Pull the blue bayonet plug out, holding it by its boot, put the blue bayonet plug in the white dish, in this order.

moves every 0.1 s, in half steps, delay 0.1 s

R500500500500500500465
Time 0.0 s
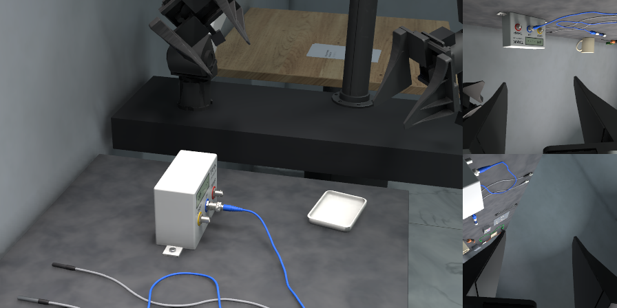C526 R500584511542538418577436509075 L561599498413533463542510410075

R501500488499494509500
R503502471498486523500
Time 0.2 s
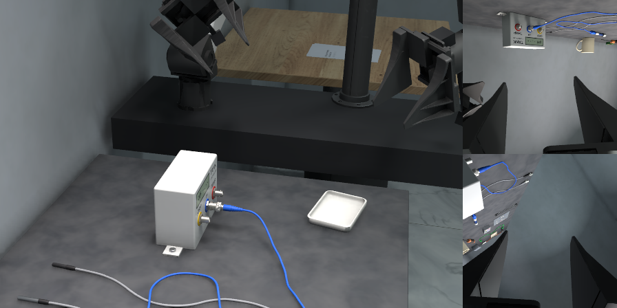C526 R500584511542538418577436509049 L561599498413533463542510410075

R510514446501472544500
R515524423502458567500
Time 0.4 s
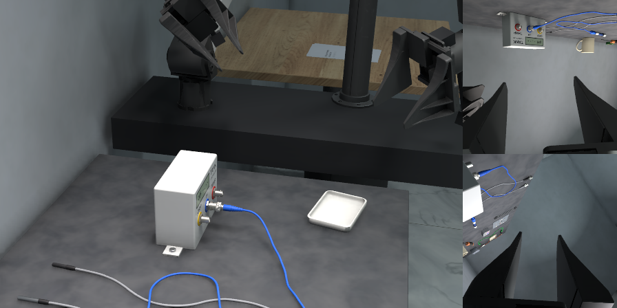C526 R502586510546543422578439512040 L561599498413533463542510410075

R511538410502448584500
R505556409506440597500
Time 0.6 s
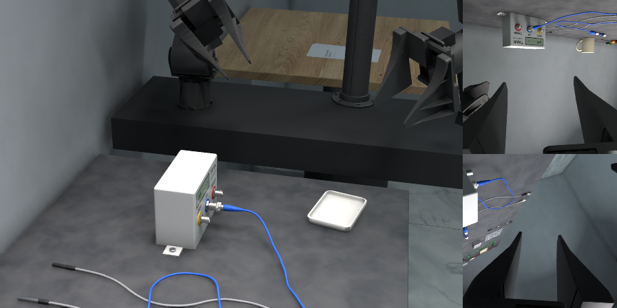C526 R505589506549554431584450521040 L561599498413533463542510410075

R499568410508434605500
R496574407510430609500
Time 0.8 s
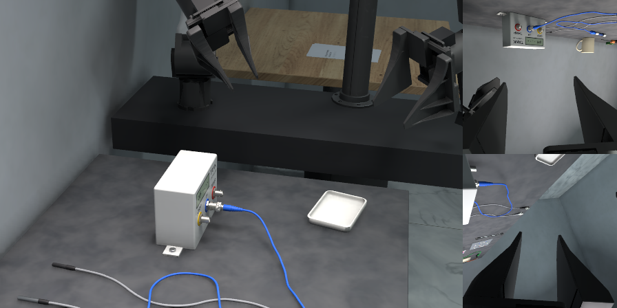C526 R508593499547565440588467534040 L561599498413533463542510410075

R493576415511428610500
R488574423513426611500
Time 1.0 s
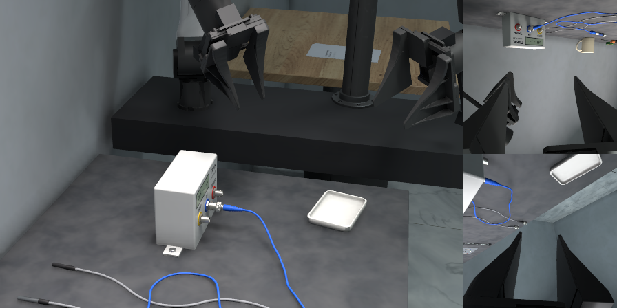C526 R510598491540576450587486548040 L561599498413533463542510410075

R481570433515424612500
R474566443517424612500
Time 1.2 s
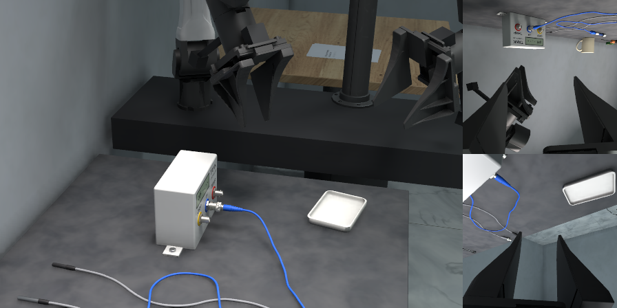C526 R511603485529586458578504562040 L561599498413533463542510410075

R463570448519424610500
R455576449520426609500
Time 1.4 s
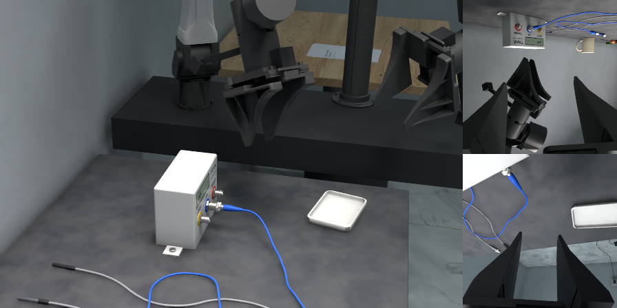C526 R511609480515592464564518575040 L561599498413533463542510410075

R448582456518432600500
R444582468517440587500
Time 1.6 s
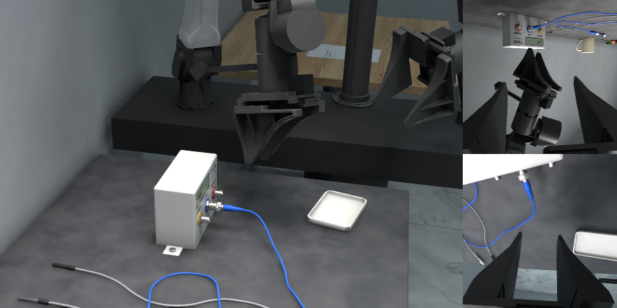C526 R510615477499595470546527584040 L561599498413533463542510410075

R450562480512454567500
R464532485505468545500
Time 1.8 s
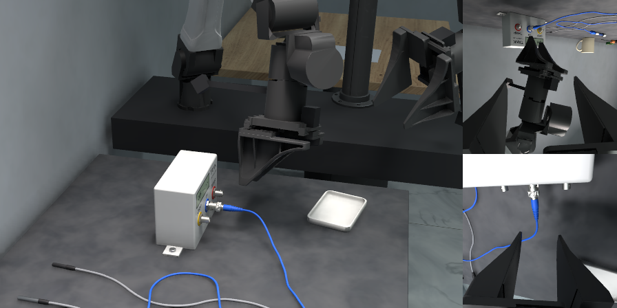C526 R506622476486596474531529591040 L561599498413533463542510410075

hold
hold
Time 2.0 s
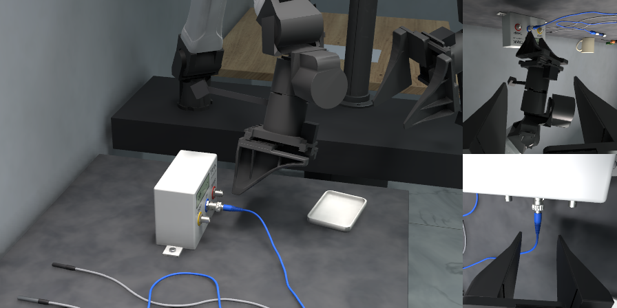C526 R504622475480594473524531592040 L561599498413533463542510410075

R493510495500492510488
R490528500505492503500
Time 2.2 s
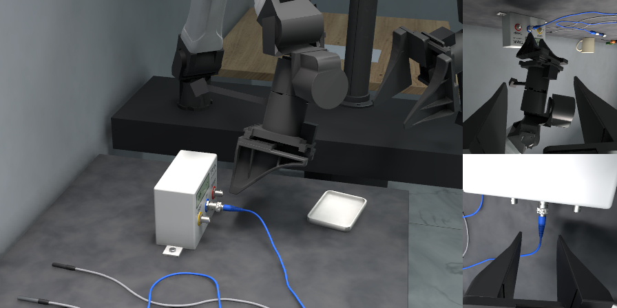C526 R504622475479594473522532592028 L561599498413533463542510410075

R485546504510492500500
R481560504510490500500
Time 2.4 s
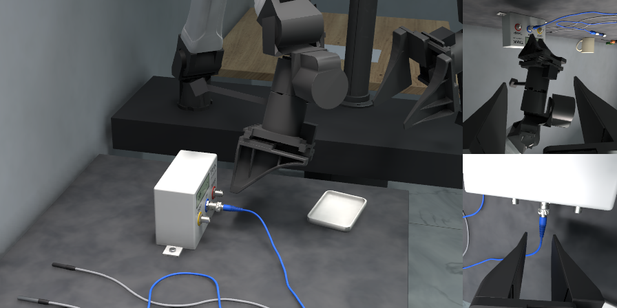C526 R503622475479594473521531593028 L561599498413533463542510410075

R480568501
R482566495508492498500
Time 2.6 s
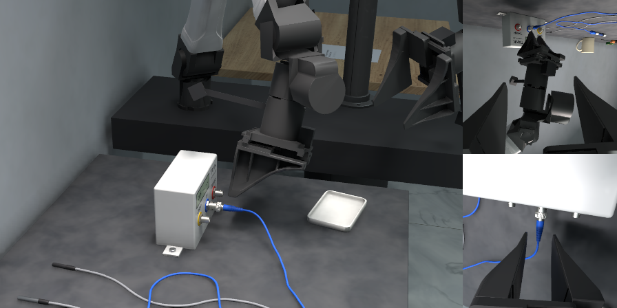C526 R501626476479594475519529594028 L561599498413533463542510410075

R487558491
R495546489
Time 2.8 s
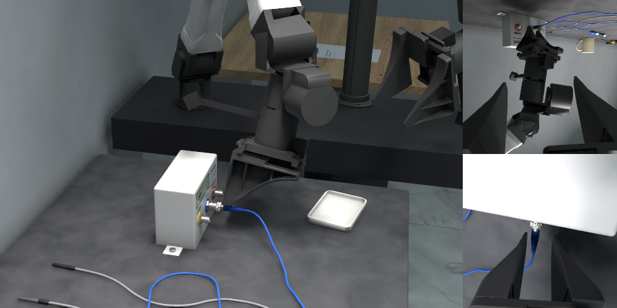C526 R500629475479595476518528594028 L561599498413533463542510410075

hold
hold
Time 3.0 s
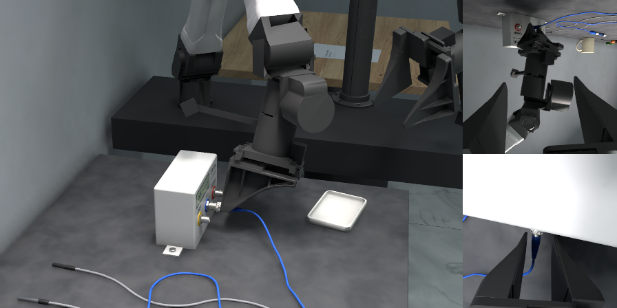C526 R500630475479595476518528594028 L561599498413533463542510410075

hold
R505518486499498497490
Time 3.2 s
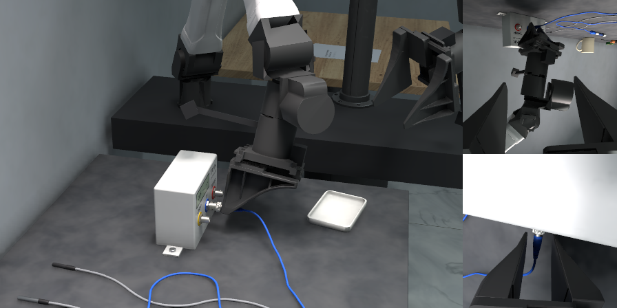C526 R500630474480595475517529594028 L561599498413533463542510410075

R508512474498498496500
R509510472
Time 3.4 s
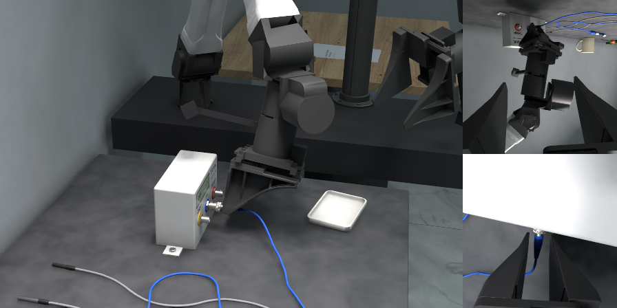C526 R500631474480595475517529594018 L561599498413533463542510410075

R509508472496498495500
hold
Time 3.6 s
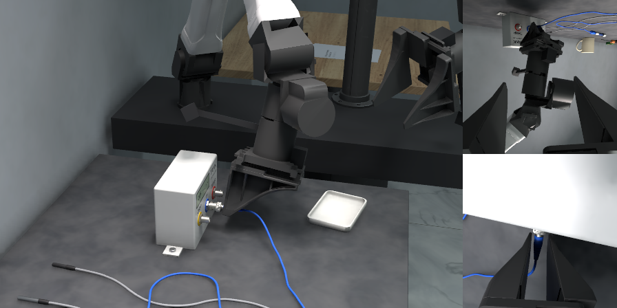C526 R500631473480595475517529594018 L561599498413533463542510410075

hold
hold
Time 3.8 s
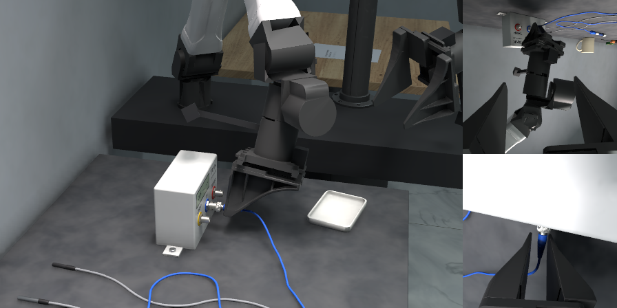C526 R500631472480595474517529594018 L561599498413533463542510410075

hold
R505508482498498496482
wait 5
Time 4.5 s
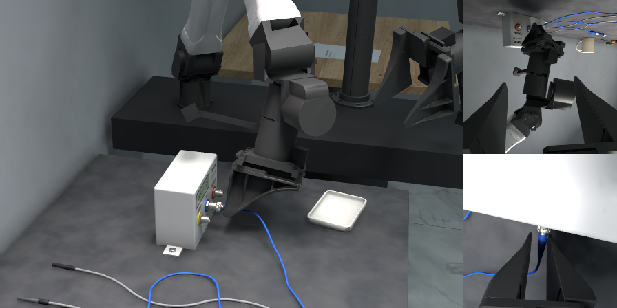C526 R501631473480595475517528594008 L561599498413533463542510410075

hold
hold
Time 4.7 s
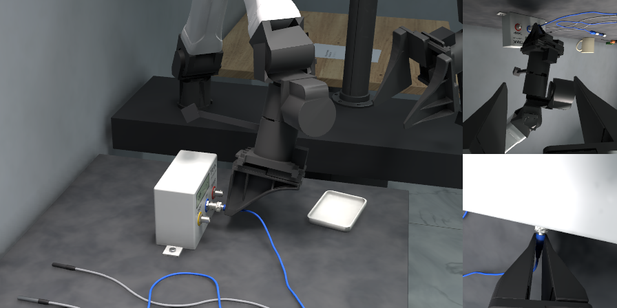C526 R501631473481595475517528595008 L561599498413533463542510410075

R518494474490496493500
R543476466483494486500
R563466461479490481500
R577462456477488477500
R587460451475486473500
R600456447473484469500
R611454445472482466500
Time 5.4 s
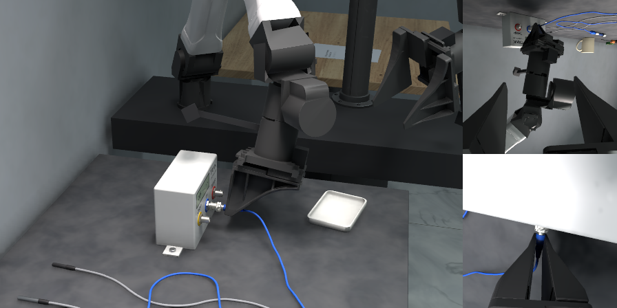C526 R502631473481595475516528595008 L561599498413533463542510410075

R619450444472480463500
R615448446472480463500
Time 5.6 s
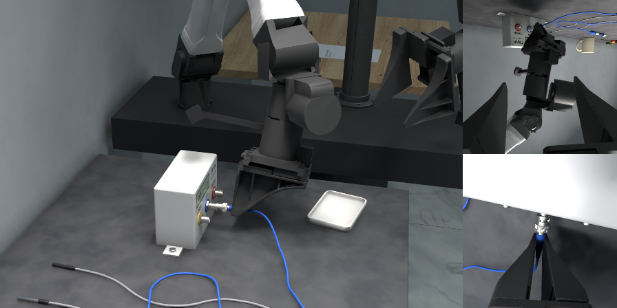C526 R509630471488595471513530594008 L561599498413533463542510410075

R585450454477488470500
R558456465483492476500
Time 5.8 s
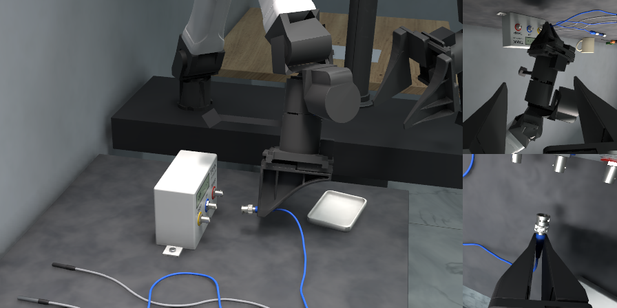C526 R515629469495594468512533594008 L561599498413533463542510410075

R546460469484494481500
hold
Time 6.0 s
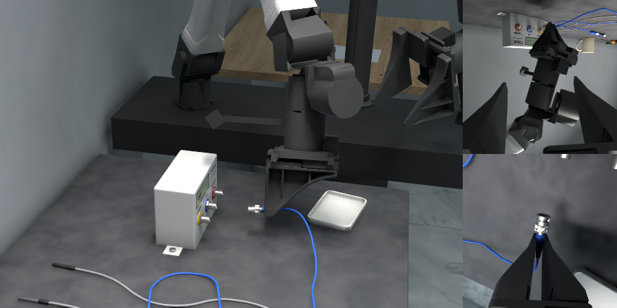C526 R517628468497594467512533594008 L561599498413533463542510410075

hold
hold
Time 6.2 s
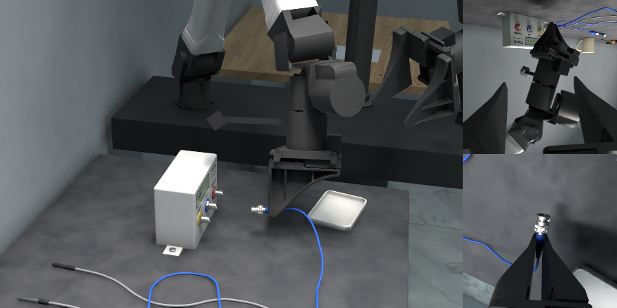C526 R517628468498594467512533594008 L561599498413533463542510410075

hold
hold
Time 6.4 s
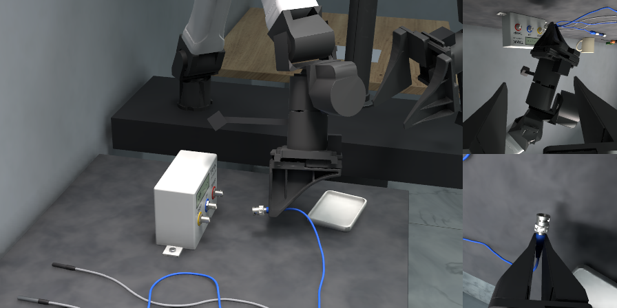C526 R518628468499594466512533594008 L561599498413533463542510410075

hold
hold
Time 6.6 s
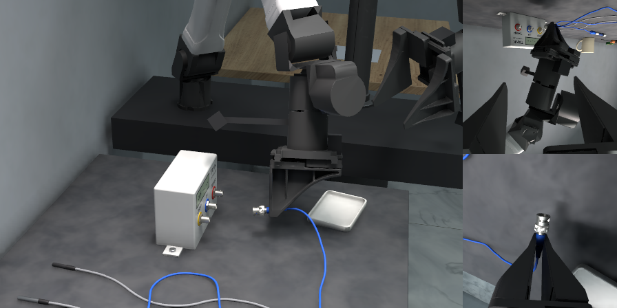C526 R518628468499594466512533594008 L561599498413533463542510410075

hold
hold
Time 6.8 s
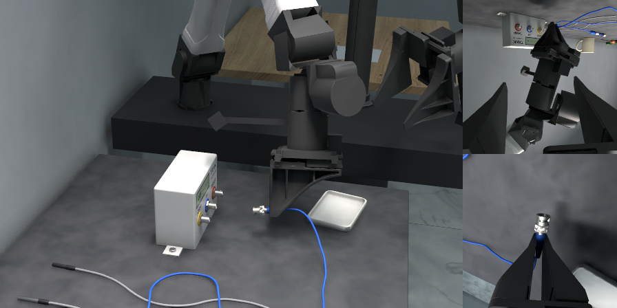C526 R518628468499594466512533594008 L561599498413533463542510410075

hold
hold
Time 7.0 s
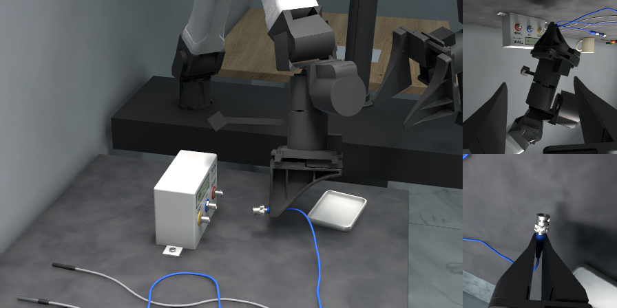C526 R518628468499594466512533594008 L561599498413533463542510410075

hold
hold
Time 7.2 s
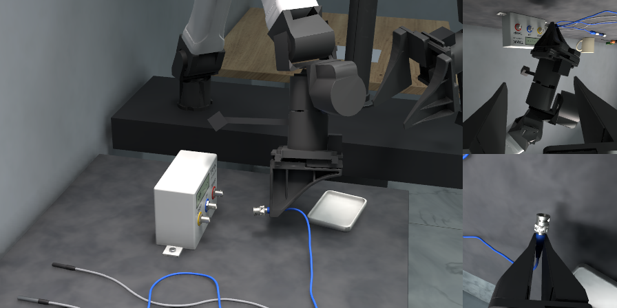C526 R518628468499594466512533594008 L561599498413533463542510410075

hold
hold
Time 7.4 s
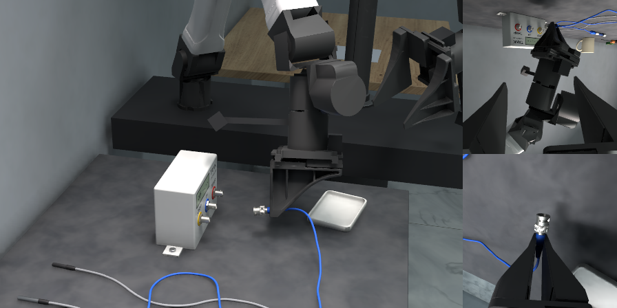C526 R518628468499594466512534593008 L561599498413533463542510410075

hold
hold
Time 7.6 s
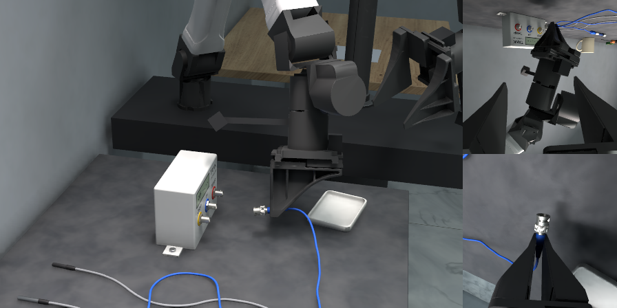C526 R518628468499594466512534593008 L561599498413533463542510410075

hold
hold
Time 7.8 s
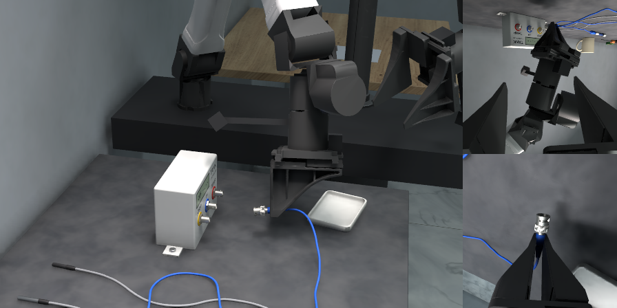C526 R518628468499594466512534593008 L561599498413533463542510410075

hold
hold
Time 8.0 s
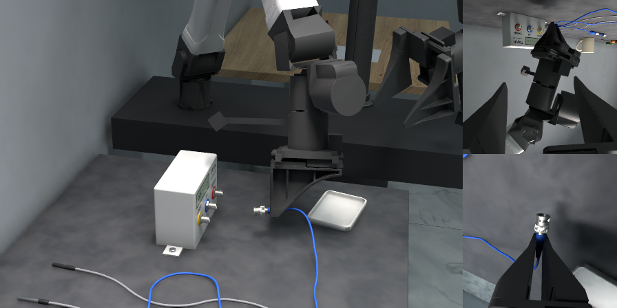C526 R518628468499594466512534593008 L561599498413533463542510410075

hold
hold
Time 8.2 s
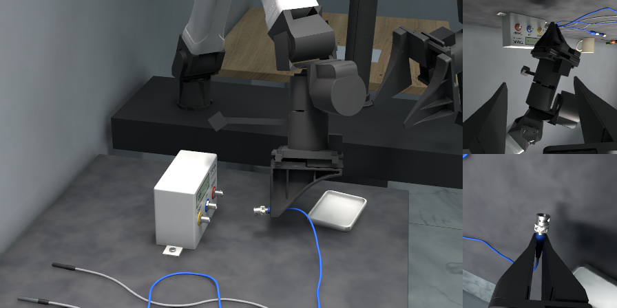C526 R518628468499594466512534593008 L561599498413533463542510410075

R521466480490500490500
R521482498498508492500
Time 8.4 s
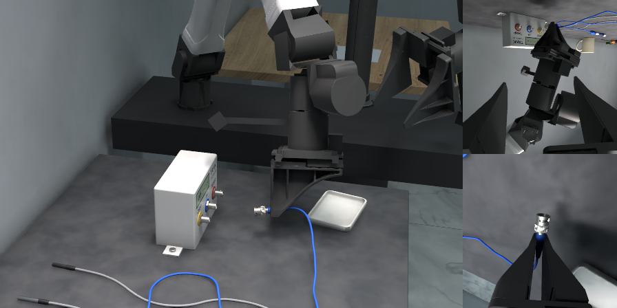C526 R518628468499594466512534593008 L561599498413533463542510410075

R525498517508522491500
R537500531514540483500
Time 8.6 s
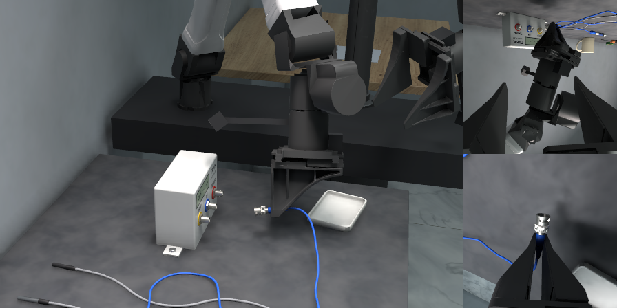C526 R519628468500594466514534593008 L561599498413533463542510410075

R550502544520556475500
R557508552524568468500
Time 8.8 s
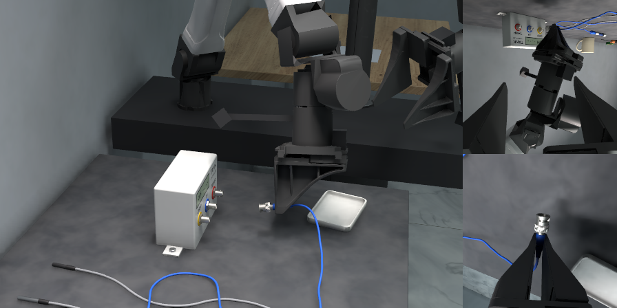C526 R522626469501594467524532592008 L561599498413533463542510410075

R559512555527576465500
R564512559528580463500
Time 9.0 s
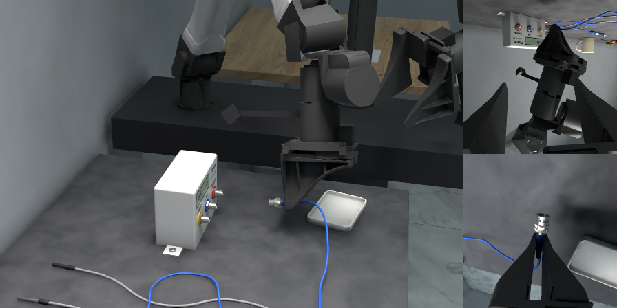C526 R525626471504595470540526588008 L561599498413533463542510410075

R570510561526582462500
R577504558522582457500
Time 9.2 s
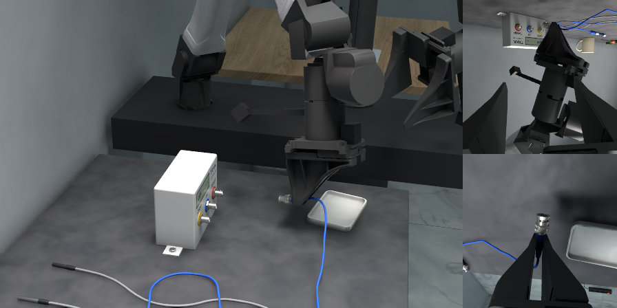C526 R528626473507596472553520583008 L561599498413533463542510410075

R581498551519582452500
R581496549519584452500
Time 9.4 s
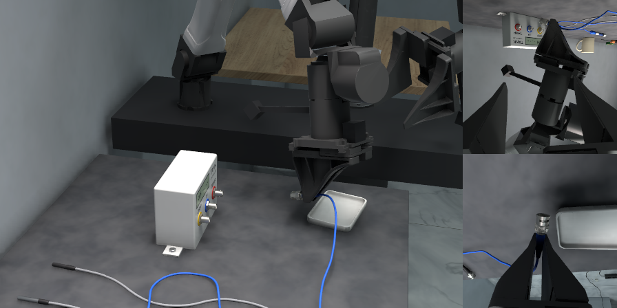C526 R534626478512596475571509570008 L561599498413533463542510410075

R577496544517584451500
R567498534515580454500
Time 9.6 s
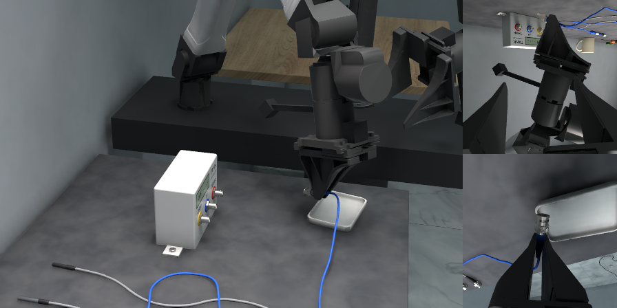C526 R538628481516596478583500556008 L561599498413533463542510410075

R556500522511574459500
R546518515508556471500
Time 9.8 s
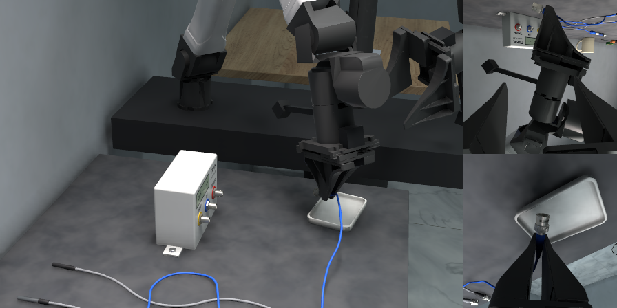C526 R540630484519596480591491541008 L561599498413533463542510410075

R538540512503538482500
R530550509500522490500
